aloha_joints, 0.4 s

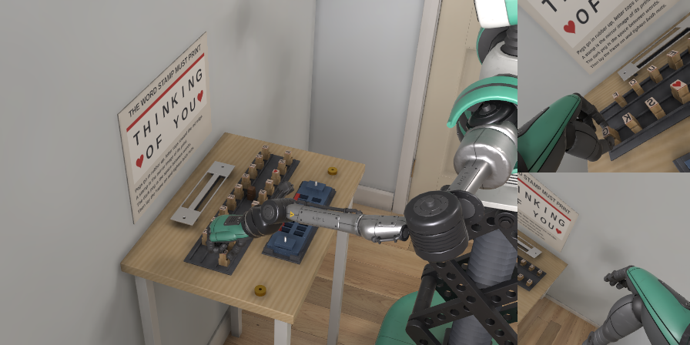R joints -2 138 40 109 118 -67 47, 442 -179 1278, 0 0 -100, 100 0 0, 96, tips 15 -12 123, 21 106 124, 4 106 125, -13 107 122, -28 104 102. L joints 63 82 -78 98 56 -28 35, 537 433 882, 17 0 -99, -99 0 -17, 5, tips 16 -33 124, 16 -61 125, 6 -44 74, -10 -40 66, -22 -39 59. Torso joints 279. Base. Camera 45 1426 1939, 30 -74 -60, -92 -38 0
[1.093, 1.435, -1.355, 1.709, 0.985, -0.491, 0.614, 0.05, 0.016, -0.033, 0.124, 0.016, -0.061, 0.125, 0.006, -0.044, 0.074, -0.010, -0.040, 0.066, -0.022, -0.039, 0.059, -0.029, 2.412, 0.700, 1.908, 2.063, -1.174, 0.818, 1.00, 0.015, -0.012, 0.123, 0.021, 0.106, 0.124, 0.004, 0.106, 0.125, -0.013, 0.107, 0.122, -0.028, 0.104, 0.102, 0.279, 0.000, 0.000, 0.000]

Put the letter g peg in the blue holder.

[1.102, 1.447, -1.347, 1.724, 0.999, -0.506, 0.604, 0.00, 0.017, -0.052, 0.117, 0.019, -0.043, 0.118, 0.006, -0.044, 0.071, -0.010, -0.040, 0.063, -0.021, -0.040, 0.056, -0.029, 2.412, 0.700, 1.908, 2.063, -1.174, 0.818, 1.00, 0.015, -0.012, 0.123, 0.021, 0.106, 0.124, 0.004, 0.106, 0.125, -0.013, 0.107, 0.122, -0.028, 0.104, 0.102, 0.279, 0.000, 0.000, 0.000]
